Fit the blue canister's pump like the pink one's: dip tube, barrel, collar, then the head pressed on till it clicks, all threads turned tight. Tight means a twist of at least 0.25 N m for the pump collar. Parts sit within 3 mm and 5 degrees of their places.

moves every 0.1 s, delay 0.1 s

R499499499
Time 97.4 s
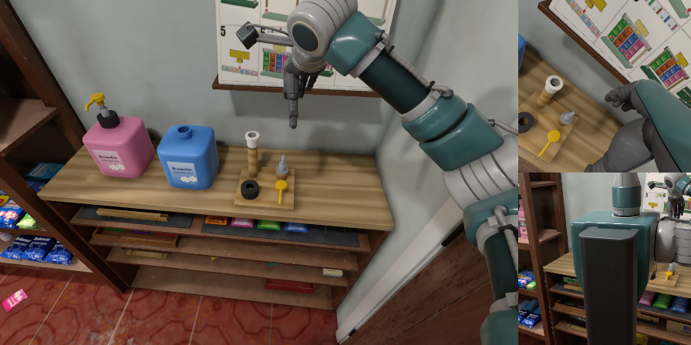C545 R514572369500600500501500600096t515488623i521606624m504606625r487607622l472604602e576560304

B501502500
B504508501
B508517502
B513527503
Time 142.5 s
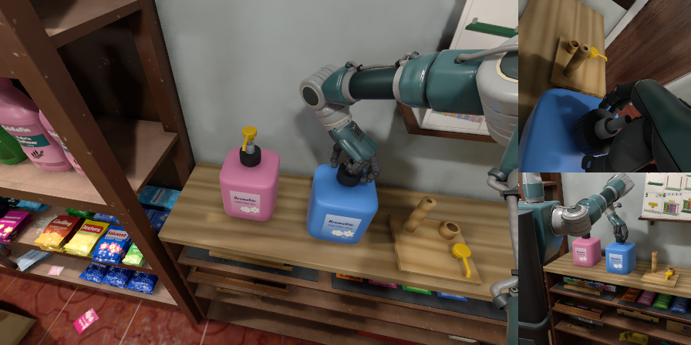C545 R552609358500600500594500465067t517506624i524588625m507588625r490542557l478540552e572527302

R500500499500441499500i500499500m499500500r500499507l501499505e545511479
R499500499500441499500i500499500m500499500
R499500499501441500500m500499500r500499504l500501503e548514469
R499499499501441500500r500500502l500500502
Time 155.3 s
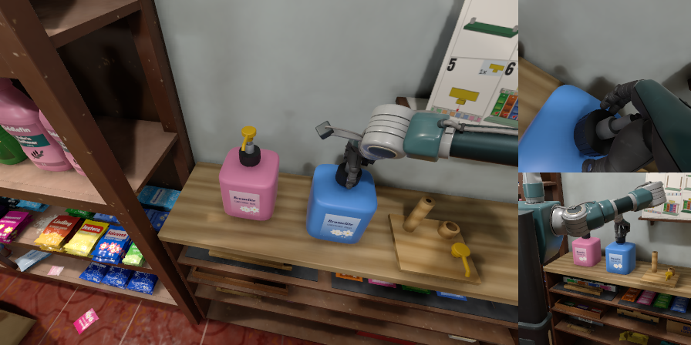C545 R552610358500600499515501599070t515504625i523589625m507589625r490541566l478540559e606538277

R500500500500463501500
R500499501501476501500
hold
R499500499
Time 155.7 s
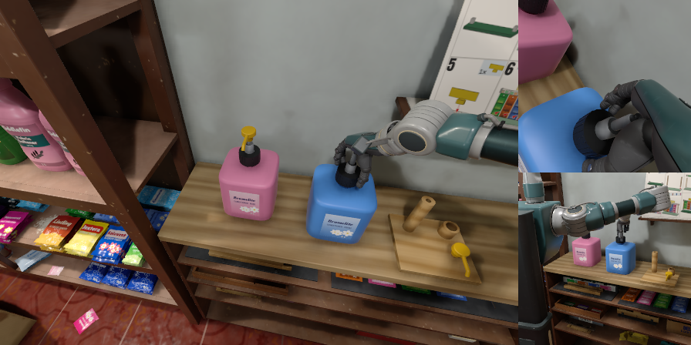C545 R552610358500600499464500593070t515504625i523589625m507589625r490541566l478540559e610541271

R499500498500500500500
hold
hold
R499500499500501500500t500502500i500498500m500498500e499498501
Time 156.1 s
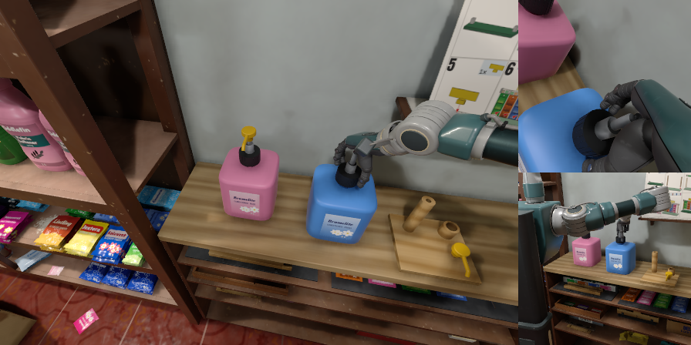C545 R553610358499600500463500593070t515504625i523589625m507589625r490541566l478540559e610542271

R498500499500502500500t500504500i500495500m500495500e498496502
R498499500500502500500t500504500
R498499499500502500500t500504500i500495500m500495500
R499499499500503500500t500504500i500495500m500495500
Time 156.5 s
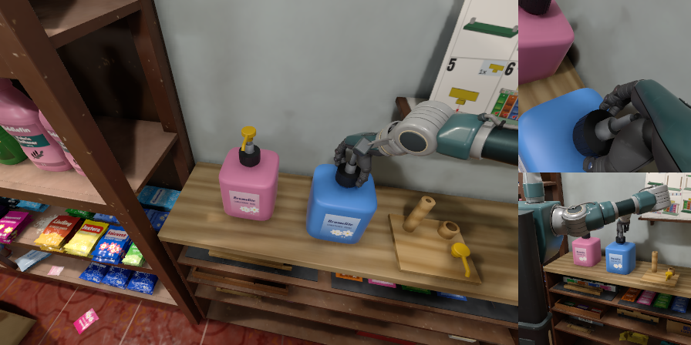C545 R552610359499600499465500594060t515508625i523584625m507584625r490541566l478540559e609540272

Rt500504500i500495500m500495500
R499499499500502499500t500504500i500495500m500495500
R499499499500505499500t500504500i500495500m500495500
R498500498500518500500t500499500i500500499m500499500e500510503
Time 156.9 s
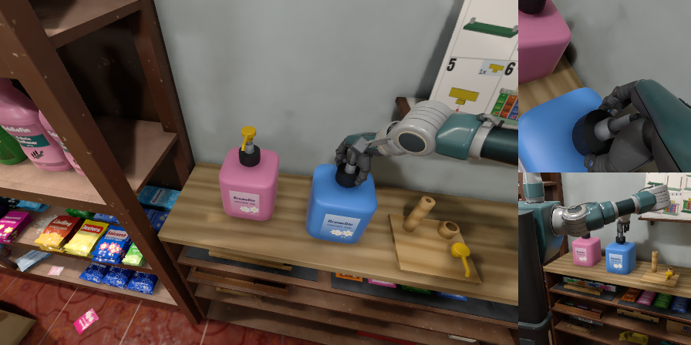C545 R552610359500600499469501595053t515511625i524579626m507578625r490541566l478540559e609540272

R498500498500532500500t501505500i500498500m500499500
R499500498500542500500t502511499i499496499m500496499r500500497l501500498
R498499498500549500500t502516498i499492499m499493498
R498500499500555500500r500500497l501501497
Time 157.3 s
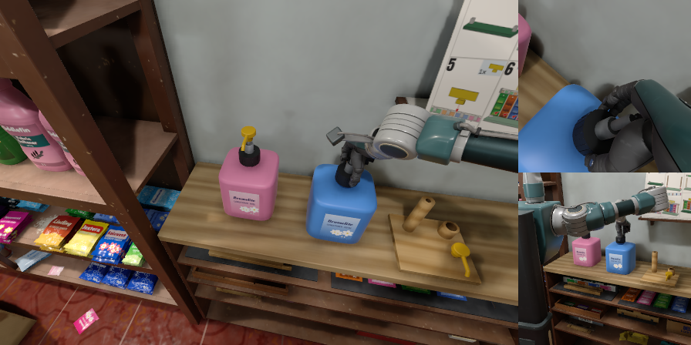C545 R552610358500600499522501597051t515513624i524579625m506579625r490541564l479540558e606542278

R498500499501558500500t501515498i499491499m500491498r500500497e467494538
R498499499500559500500l501500498
R498499499500559500500m500492499r500500497l500500498
R498500499500559500500t503515499l500500498e461504534
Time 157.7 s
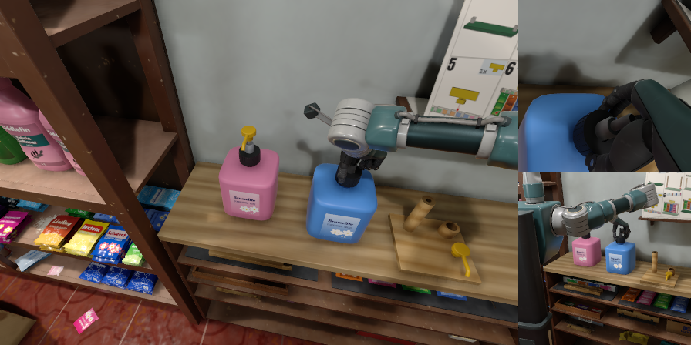C545 R553610358499600500586500551051t513512624i524578625m506578625r490540561l479540555e592541292

R497500499500559500500r500501497l500500498
R497500499499559501500e462500525
R498500499499558501500t504516498r500501498l500501498e462494521
R498499499500553501500e466492517
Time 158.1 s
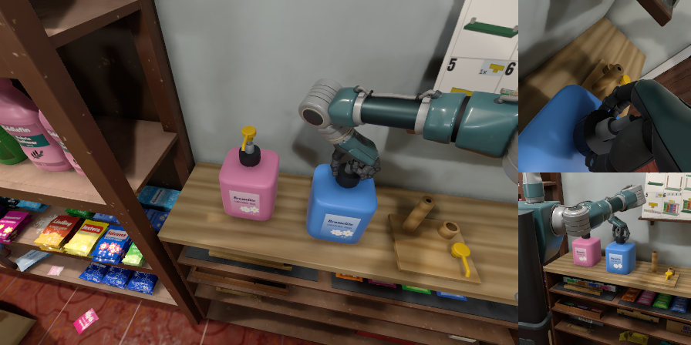C545 R553611358500600500596500472051t514512625i524578625m506578625r490541558l478541553e577541303

R498499500500539501500e476496511
R498499500500525501500r500501499l500501499e485498506
R498499500501517501500
R498499500501516501500
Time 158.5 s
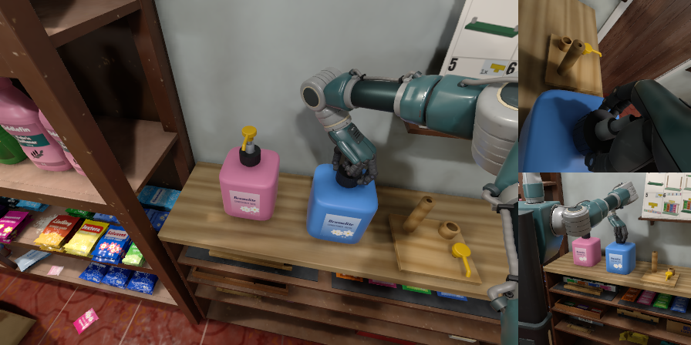C545 R553610358501600500578499437051t515513624i524579625m506578625r490542557l478542552e571539305

R499499500501515501500e495504503
R498500500500515501500e492500503
R497500499500515501500e482485504
R498499500501512501500e479479503
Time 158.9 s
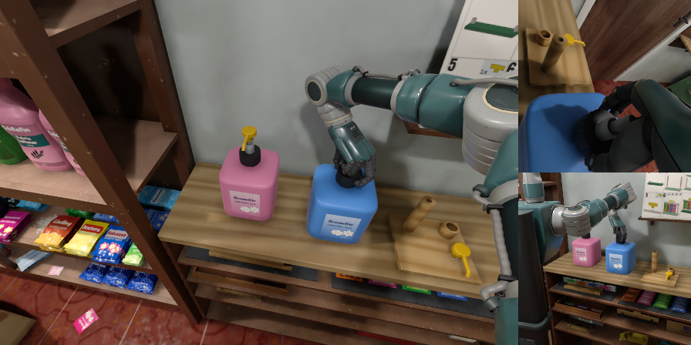C545 R552611358501600500563499422051t515513624i524579625m506578625r490542556l478542551e569540306

R499498500t501515498r499501499
hold
hold
R499498500t500510499i499494500m500494499
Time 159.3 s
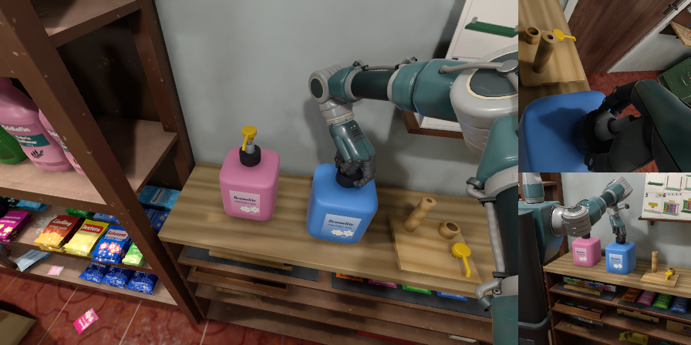C545 R552611358500600500556500417051t515513624i523579625m506578625r490543556l478542551e564534307

Rt500503500i500498500m500498500
R499497500t500499500i500501500m500501500
R499497500500497500500t501499500i500501500m500501500
R499498500500478500500t501498500i500502500m500502500
R499499500500458500500t501497500i500502500m500502500e506484493
